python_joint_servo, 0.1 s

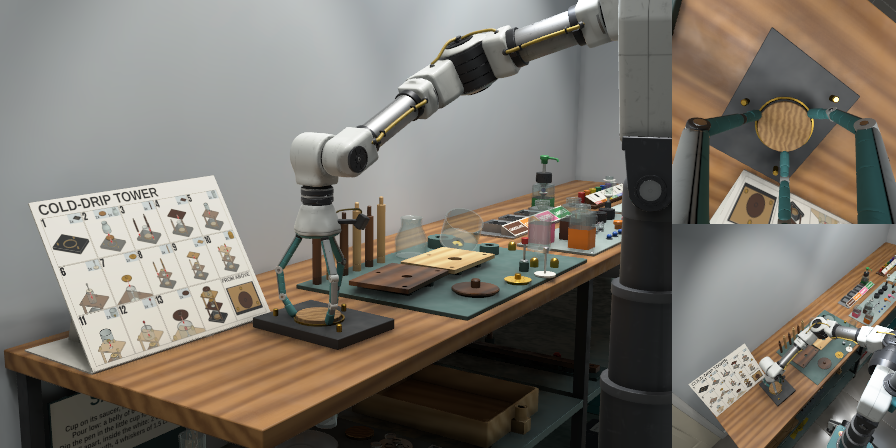R joints 74 9 -109 76 78 -65 -7, 579 44 37, 0 0 -100, 17 98 0, 79, tips 0 -45 199, 41 23 200, -39 23 199. Torso joints 533. Base. Camera -185 1524 518, 43 -88 -19, -90 -44 0
arm.servo_j([1.283, 0.153, -1.909, 1.325, 1.363, -1.142, -0.129])
arm.gripper.move(0.079)
arm.move_thumb(0.000, -0.045, 0.199)
arm.move_index(0.041, 0.023, 0.200)
arm.move_middle(-0.039, 0.023, 0.199)
torso.move(0.533)
base.move(0.000, 0.000, 0.000)

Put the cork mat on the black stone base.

arm.servo_j([1.281, 0.151, -1.911, 1.323, 1.360, -1.140, -0.127])
arm.gripper.move(0.064)
arm.move_thumb(0.000, -0.042, 0.199)
arm.move_index(0.037, 0.021, 0.200)
arm.move_middle(-0.035, 0.020, 0.199)
